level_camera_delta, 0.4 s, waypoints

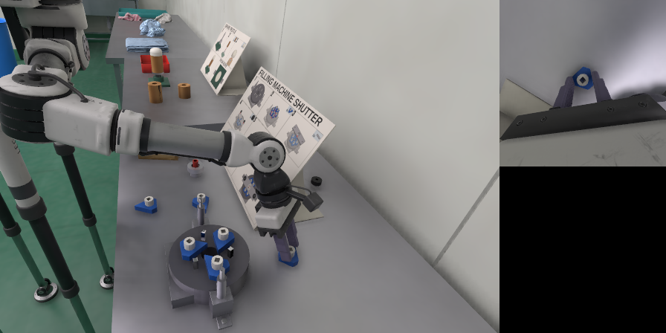R 123 471 403, 34 92 -18, -46 -1 -89, 34. Base. Camera 503, 5 56 83, 100 -8 0

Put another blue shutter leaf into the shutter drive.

R500501499500500500466 B500500500
